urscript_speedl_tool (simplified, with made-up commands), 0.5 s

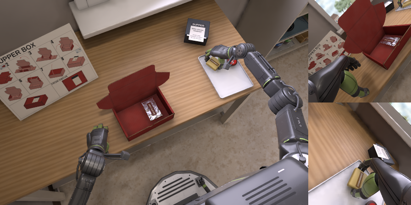R 314 1081 666, 0 100 0, -74 1 68, 61, tips 15 8 125, 24 84 126, 6 84 125, -10 40 59, -21 39 53. L -188 968 226, -2 100 6, 12 6 -99, 73, tips 15 -3 124, 21 -90 125, 4 -91 125, -12 -91 122, -27 -91 109. Base. Camera 1885, 1 92 38, 100 -1 0

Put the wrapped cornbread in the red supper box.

right: speedl(in_tool([0.082, -0.033, -0.139, 0.00, 0.00, -0.40]), a=5)
right: rq_move(131)
right: set_thumb([0.000, 0.000, 0.000])
right: set_index([0.000, 0.000, 0.000])
right: set_middle([0.000, 0.000, 0.000])
right: set_ring([-0.002, 0.003, -0.004])
right: set_little([-0.001, 0.002, -0.002])
left: speedl(in_tool([0.000, 0.000, 0.000, 0.00, 0.00, 0.00]), a=5)
left: rq_move(63)
left: set_thumb([0.000, 0.000, 0.000])
left: set_index([0.000, 0.000, 0.000])
left: set_middle([0.000, 0.000, 0.000])
left: set_ring([0.000, 0.000, 0.000])
left: set_little([0.000, 0.000, 0.000])
set_base([0.000, 0.000, 0.000])
